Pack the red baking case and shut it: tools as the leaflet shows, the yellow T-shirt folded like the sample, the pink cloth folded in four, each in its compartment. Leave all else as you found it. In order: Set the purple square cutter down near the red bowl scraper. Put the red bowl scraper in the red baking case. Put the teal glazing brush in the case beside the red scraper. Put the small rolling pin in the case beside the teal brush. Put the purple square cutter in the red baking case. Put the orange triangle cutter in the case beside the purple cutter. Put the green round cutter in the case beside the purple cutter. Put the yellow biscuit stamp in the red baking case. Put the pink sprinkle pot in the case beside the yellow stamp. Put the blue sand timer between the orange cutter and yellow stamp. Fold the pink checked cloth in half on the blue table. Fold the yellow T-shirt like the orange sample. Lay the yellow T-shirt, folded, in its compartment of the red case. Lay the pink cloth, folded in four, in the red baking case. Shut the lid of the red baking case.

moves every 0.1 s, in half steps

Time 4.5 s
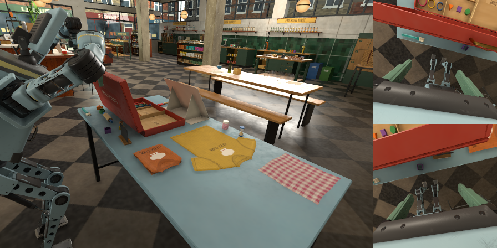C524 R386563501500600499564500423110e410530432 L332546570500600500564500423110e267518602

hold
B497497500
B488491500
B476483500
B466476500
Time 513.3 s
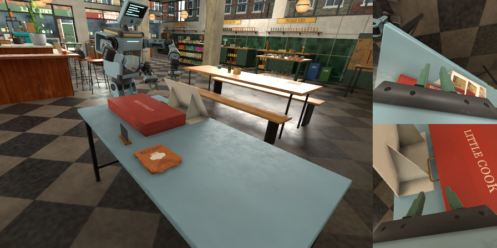C524 R436608654540578452423500436051e351539648 L469613729491594467589493456026e455523812

R461468524507496505506
R461468524506494508500
R460470522506494508506
R459468521508496507500
R457468522508496507506
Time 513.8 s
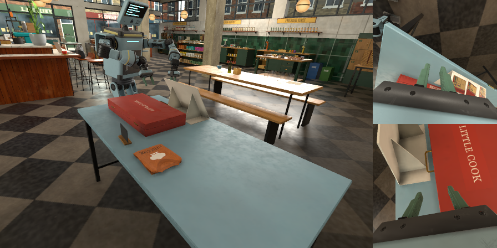C524 R424599661537583459427499432068e342533644 L469613729491594467589493456026e455523812

R457468522507494505500
R455470522507496505506e469478491
R455470522508496507500
R462472517506496508500
R471480513504496504500
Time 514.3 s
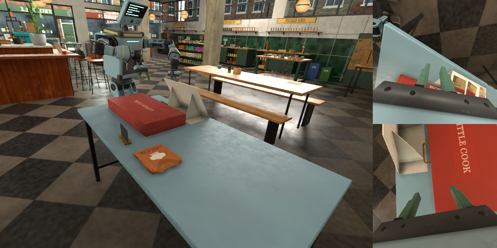C524 R413591666534588466430500429075e333528642 L469613729491594467589493456026e455523812

R482488509504498503500
hold
R500498500500500500503
R500500500
hold
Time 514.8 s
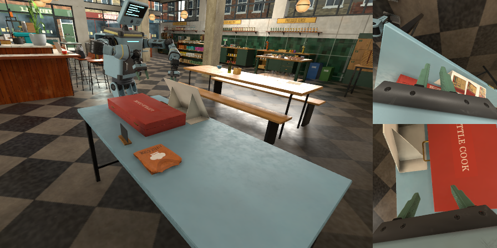C524 R411590667534588467430500428078e331527642 L469613729491594467589493456026e455523812

hold
hold
hold
hold
hold
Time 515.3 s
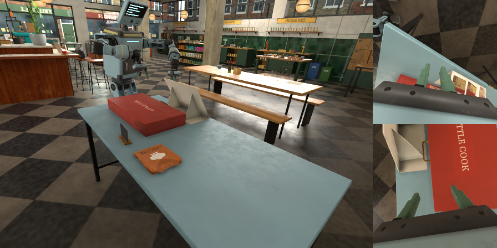C524 R411590667534588467430500428078e331527642 L469613729491594467589493456026e455523812

hold
hold
hold
hold
hold
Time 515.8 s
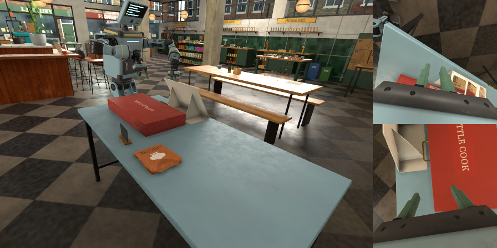C524 R411590667534588467430500428078e331527642 L469613729491594467589493456026e455523812

done
